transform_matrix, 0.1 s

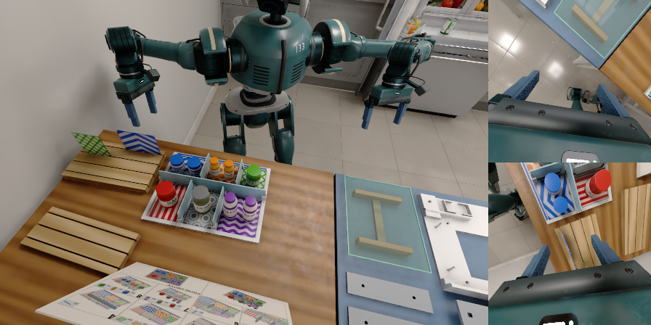R 210 -451 211, 26 0 -97, 84 -49 22, 79. L 356 292 185, 30 0 -95, 1 -100 0, 110. Base. Camera 831 -300 710, -60 16 -78, 22 97 3
right matrix: 0.472 0.844 0.255 0.210 0.872 -0.489 0.004 -0.451 0.129 0.221 -0.967 0.211; gripper: 0.079
left matrix: 0.955 0.005 0.297 0.356 0.005 -1.000 0.000 0.292 0.297 0.001 -0.955 0.185; gripper: 0.110
base: 0.000 0.000 0.000

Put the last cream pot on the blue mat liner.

right matrix: 0.477 0.831 0.286 0.205 0.867 -0.498 0.002 -0.458 0.144 0.247 -0.958 0.209
left matrix: 0.955 0.005 0.297 0.356 0.005 -1.000 0.001 0.292 0.297 0.001 -0.955 0.185
